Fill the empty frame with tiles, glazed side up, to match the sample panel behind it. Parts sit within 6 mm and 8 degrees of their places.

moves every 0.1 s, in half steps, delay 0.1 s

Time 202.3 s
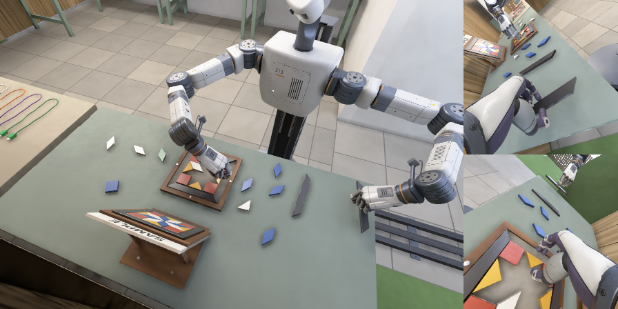C551 R491682378501600500594499467039t515520624i524574625m507574625r490540566l478540559e449646461 L618682346500600500597500476010t517471607i518437609m506456563r490458557l479459552e689631401

L500500500
hold
hold
Rt500499500i500502500m500499499
Rt500493501i499510501m499490495
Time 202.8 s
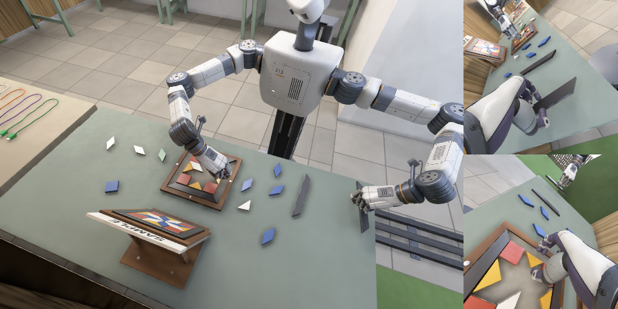C551 R491682378501600500594499467039t515520624i524574625m507574625r490540566l478540559e449646461 L618682346500600499597500476010t517471607i518437609m506456563r490458556l478459551e689631401

Rt500481501i496521501m498478480
Rt500473499i495525499m499472461
Rt500476498i494520498m501481457
Ri495512497m501493472
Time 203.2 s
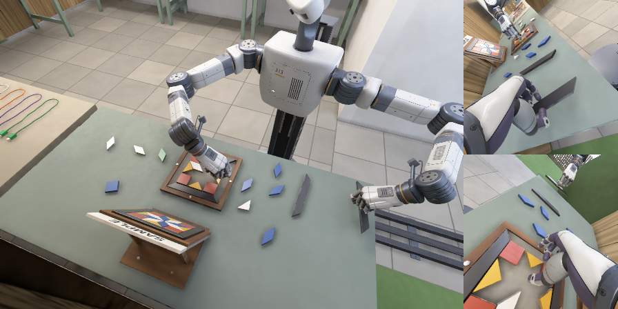C551 R491682378501600500594499467055t515503626i520594627m505551604r490540566l478540559e449646461 L618682346500600499597500476010t517471607i518437609m506456563r490458556l478459551e689631401

hold
Rm500500496
Rt500499500
R496500501500504500500t500514501i500488502 L493498501
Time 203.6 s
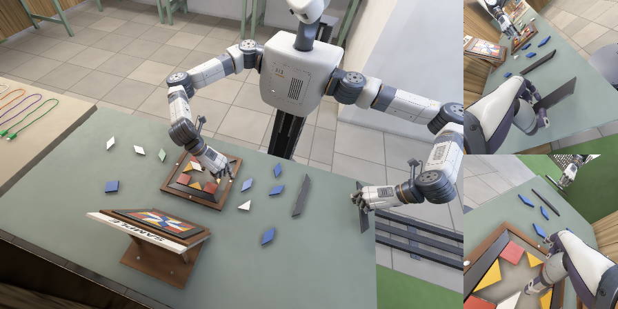C551 R491682378501600500594499467072t515488623i515606624m506544575r490540566l478540559e449646461 L618682346500600499597500476010t517471607i518437609m506456563r490458556l478459551e689631401

R486500505500508500500 L480494505
R467502512500518500500t500513501i500487500e481492532 L457490513
R448502518500530500500i500488491 L429490520
R428500526500542500500t500502497i500488486 L403494528500502500500
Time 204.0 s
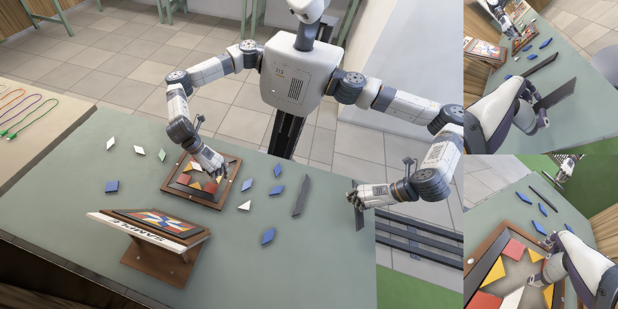C551 R486682379500600500591500459049t515503625i515591625m506544574r490540566l478540559e448645463 L612681347500600499597500476010t517471607i518437609m506456563r490458556l478459551e689632400

R413502532500552500500t500506493i500489484 L380498533
R404502535500558500500t501510485i501490490 L369498535500502500500
R401502535500558500500t501510484i501497496 L366498538500502500500
R404502535500556500500t501510488i501497499e477486578 L367500536501502501500e429496430
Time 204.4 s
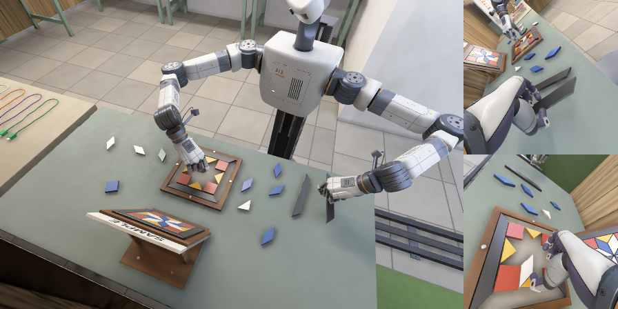C551 R468682385501600500570500428032t516512615i516575608m506544574r490540566l478540559e441644479 L587680354500600500597500474010t517471607i518437609m506456563r490458556l478459551e681634389

R404502535501558501500t499500501i501497499 L366500538501502501500
R403500536501558501500t499501503i501493498m500500498r500500498l501500499 L364498536499502501500
R403502536500558500500t500501498i499500500m501500500r500500501l501500501 L366500538499502501500
R404502535499558501500t501505495i500499500r500500499l501500500 L367498536500502500500e389494440
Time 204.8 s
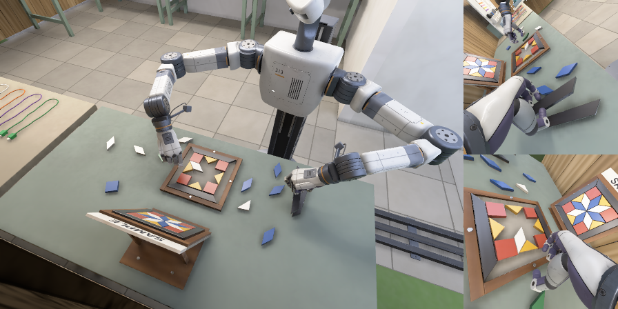C551 R448683393500600501535501406026t516516611i517571606m506544573r490540565l479540559e437642494 L560681362500600500596500473010t517471607i518437609m506456563r490458556l478459551e664634374

R404502535499558501500t501507495i500498499m500500497r500500497l500500498 L367498536501502501500
R404500535500558500500t500502499i500501501m500500501r500500501l500499500 L369498535500502503500
R401502535500558500500r500500502 L367500536499502501500
R403502533501558501500r500500502l500500502e499486525 L366500538500502500500e368492473
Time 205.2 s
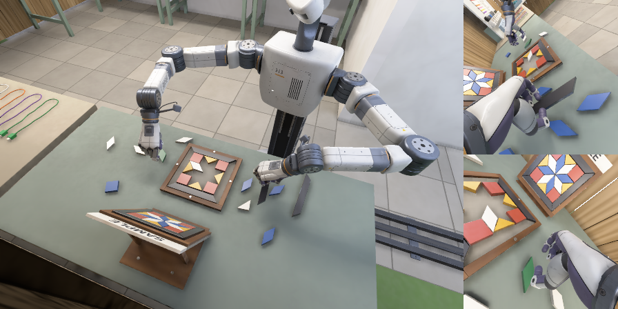C551 R429683400501600500494500400021t517522606i517571607m506544573r490540565l479539558e436640505 L532680370500600500596500471010t517471607i518437609m506456563r490458556l478459551e640633363

R404502535501558501500i500501500 L367500536500502500500e367490487
R403500536501558501500 L366500535499502501500e363496497
R403502536500558500500 L366500535499502501500e367498510
R404502535499558501500 L367498536e368500520
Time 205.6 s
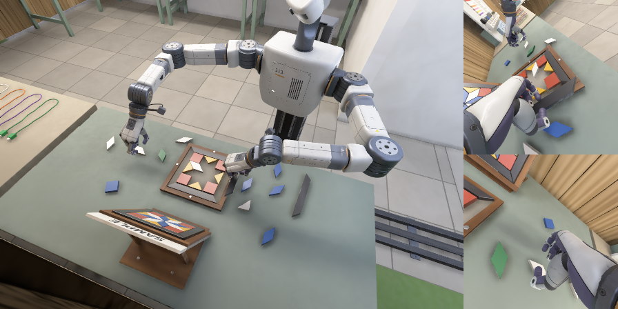C551 R408683407501600501454501411023t516521606i517573608m507544574r490540566l479539560e436638509 L505680377501600500595500470010t517471607i518437609m506456563r490458556l478459551e612632360

R404502535500558503500 L366498535500502503500e367502531
R404502535501558501500 L366502535e368504544
R404506532500558500500 L366506535499502501500e368504558
R411514531500554500500 L376510531499502501500e380510565
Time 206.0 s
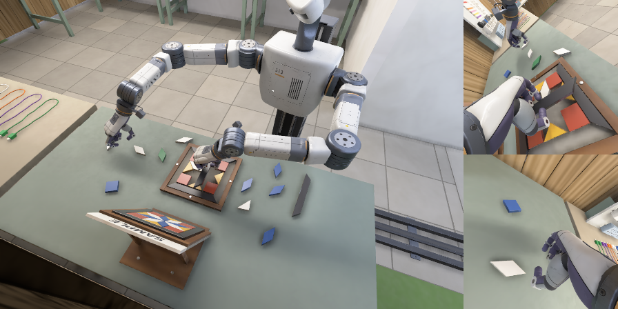C551 R389684415501600500422501437023t516521606i517573608m507544574r490540566l479539560e436638509 L477681385500600501595500468010t517471607i518437609m506456563r490458556l478459551e584632367

R423520528501546501500 L392516527e392516568
R441522522501536501500 L417520520e417518561
R463520513501522501500 L449518512e449512542
R481514506501512501500 L473510503
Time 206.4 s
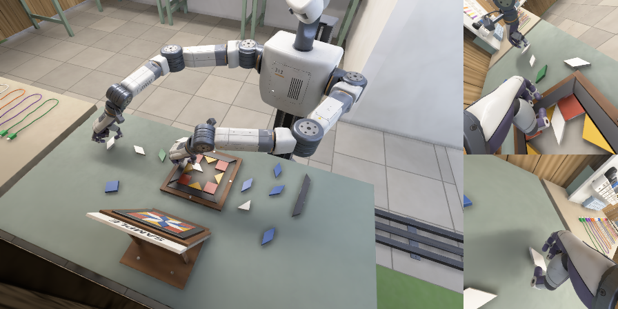C551 R374688420501600500407501463023t516521606i517573608m507544574r490540566l479539560e436639503 L457684391500600501595500467010t517471607i518437609m506456563r490458556l478459551e562635381

R493506501501506501500 L490504498500502500500
hold
L500500500500500500500
L500500500
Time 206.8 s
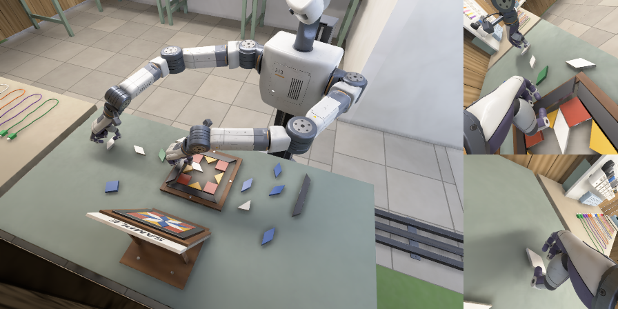C551 R372689420501600500406501467023t516521606i517573608m507544574r490540566l479539560e436639501 L454685391500600501594500467010t517471607i518437609m506456563r490458556l478459551e558636384

hold
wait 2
R501506501
R501510501499498501500
R500510500
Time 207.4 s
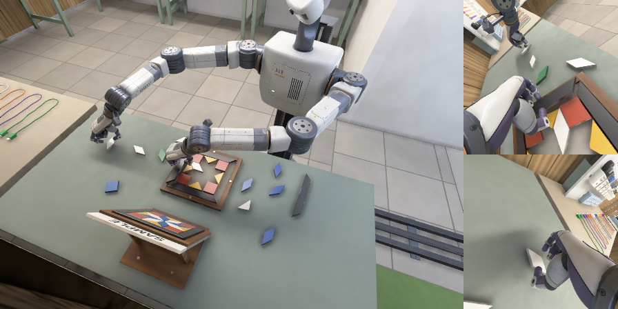C551 R372689420501600500406501467023t516521606i517573608m507544574r490540566l479539560e436640501 L454685391500600500594500467010t517471607i518437609m506456563r490458556l478459551e558636384

hold
hold
hold
R500504500500502500500 L501504501499500499500
R501506501 L500506503497502497500
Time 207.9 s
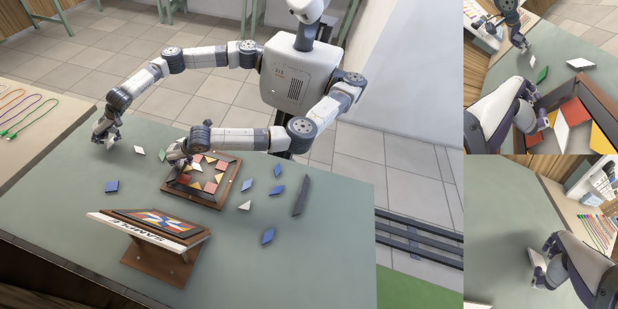C551 R372691420500600500406500466023t516521606i517573608m507544574r490540566l479539560e436640502 L454685391500600500594500467010t517471607i518437609m506456563r490458556l478459551e558636384

R501510501 L500508503
R500510500 L499508501
R500508500 L500514500
R500504500 L500520500
